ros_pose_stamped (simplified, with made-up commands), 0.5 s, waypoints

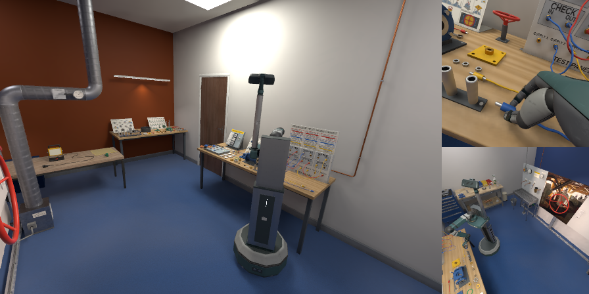R 422 -9 816, 23 34 -91, 81 -59 -2, 3, tips 15 35 124, 15 61 125, 7 45 63. Base. Camera -1689 20 1711, 92 27 -28, 29 -95 5
pose: {position: {x: 0.4217, y: -0.0086, z: 0.8156}, orientation: {x: -0.871, y: -0.443, z: -0.184, w: 0.104}}
gripper: {position: 0.0029}
thumb: {thumb_x: 0.0153, thumb_y: 0.0349, thumb_z: 0.1243}
index: {index_x: 0.0155, index_y: 0.0607, index_z: 0.1253}
middle: {middle_x: 0.0068, middle_y: 0.0449, middle_z: 0.0629}
base: {forward: 0.0000, left: 0.0000, turn_left: 0.000}

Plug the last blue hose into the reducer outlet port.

pose: {position: {x: 0.4218, y: -0.0085, z: 0.8305}, orientation: {x: -0.871, y: -0.444, z: -0.185, w: 0.105}}
gripper: {position: 0.0004}
thumb: {thumb_x: 0.0163, thumb_y: 0.0442, thumb_z: 0.1213}
index: {index_x: 0.0165, index_y: 0.0520, index_z: 0.1224}
middle: {middle_x: 0.0068, middle_y: 0.0450, middle_z: 0.0623}
base: {forward: -0.0001, left: 0.0000, turn_left: 0.000}
